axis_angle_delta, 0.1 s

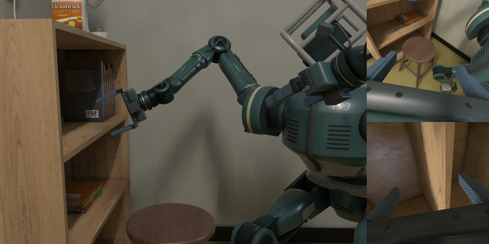R 443 -569 373, 79 -49 -37, -32 19 -93, 110. L 366 55 463, -14 -87 -48, -98 18 -4, 110. Camera 996 397 528, -67 -72 -16, -73 68 0

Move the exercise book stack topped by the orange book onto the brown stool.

right position: 0.0 -0.2 -0.3
left position: 0.0 0.0 0.0
